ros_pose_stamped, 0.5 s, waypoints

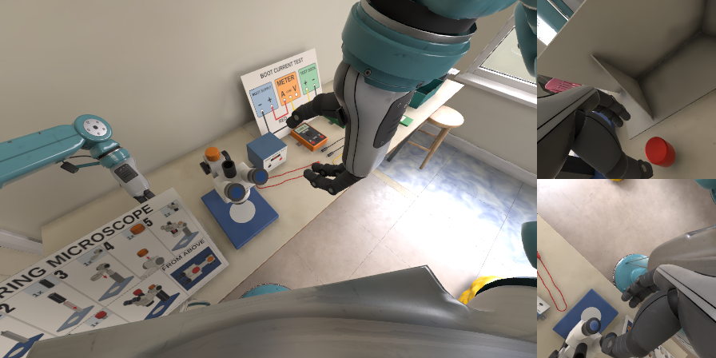R 302 -93 429, 60 37 -70, -60 -36 -71, 59, tips 15 10 124, 21 83 126, 4 84 126. L 443 292 126, 0 -1 -100, 76 65 0, 66, tips 15 -6 124, 21 -87 125, 4 -87 125. Base. Camera 133 -12 610, 56 -9 -82, -16 -99 0
right_pose: {position: {x: 0.3022, y: -0.0928, z: 0.4294}, orientation: {x: -0.804, y: 0.454, z: -0.186, w: 0.337}}
right_gripper: {position: 0.0589}
right_thumb: {thumb_x: 0.0149, thumb_y: 0.0097, thumb_z: 0.1245}
right_index: {index_x: 0.0215, index_y: 0.0833, index_z: 0.1256}
right_middle: {middle_x: 0.0039, middle_y: 0.0839, middle_z: 0.1257}
left_pose: {position: {x: 0.4428, y: 0.2916, z: 0.1262}, orientation: {x: 0.416, y: 0.909, z: -0.003, w: 0.002}}
left_gripper: {position: 0.0662}
left_thumb: {thumb_x: 0.0149, thumb_y: -0.0061, thumb_z: 0.1242}
left_index: {index_x: 0.0213, index_y: -0.0874, index_z: 0.1249}
left_middle: {middle_x: 0.0040, middle_y: -0.0873, middle_z: 0.1252}
base: {forward: 0.0000, left: 0.0000, turn_left: 0.000}

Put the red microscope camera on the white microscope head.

right_pose: {position: {x: 0.3020, y: -0.0929, z: 0.4290}, orientation: {x: -0.804, y: 0.454, z: -0.185, w: 0.337}}
right_gripper: {position: 0.0591}
right_thumb: {thumb_x: 0.0147, thumb_y: 0.0099, thumb_z: 0.1245}
right_index: {index_x: 0.0214, index_y: 0.0831, index_z: 0.1256}
right_middle: {middle_x: 0.0039, middle_y: 0.0840, middle_z: 0.1257}
left_pose: {position: {x: 0.4414, y: 0.2942, z: 0.0960}, orientation: {x: 0.494, y: 0.869, z: 0.001, w: -0.001}}
left_gripper: {position: 0.0665}
left_thumb: {thumb_x: 0.0146, thumb_y: -0.0065, thumb_z: 0.1238}
left_middle: {middle_x: 0.0043, middle_y: -0.0873, middle_z: 0.1249}
base: {forward: 0.0001, left: -0.0002, turn_left: 0.000}
